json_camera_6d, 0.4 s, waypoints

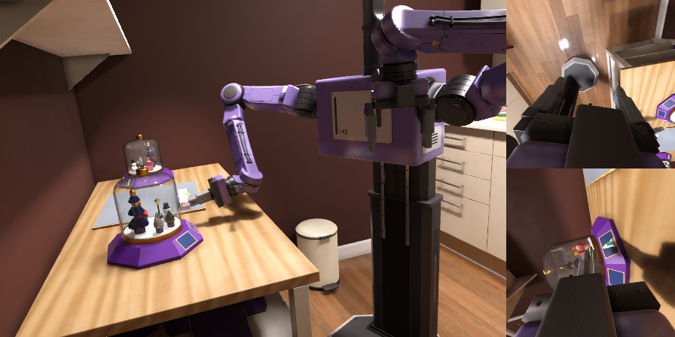R -201 109 1192, -91 34 -24, 27 92 30, 1. L 290 -50 715, 10 96 24, -99 7 12, 94. Base. Camera 459, -10 -96 -24
{"right": {"position": [-0.201, 0.109, 1.192], "rotation": [-0.320, -0.207, 0.924, 0.269, 0.916, 0.299], "gripper": 0.001}, "left": {"position": [0.290, -0.050, 0.715], "rotation": [-0.097, 0.253, -0.963, -0.990, 0.075, 0.119], "gripper": 0.094}, "base": [0.000, 0.000, 0.000]}

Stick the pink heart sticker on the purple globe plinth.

{"right": {"position": [-0.139, 0.139, 1.124], "rotation": [-0.345, -0.202, 0.916, 0.274, 0.912, 0.304], "gripper": 0.004}, "left": {"position": [0.290, -0.050, 0.715], "rotation": [-0.097, 0.254, -0.962, -0.990, 0.075, 0.119], "gripper": 0.094}, "base": [0.000, 0.000, 0.000]}
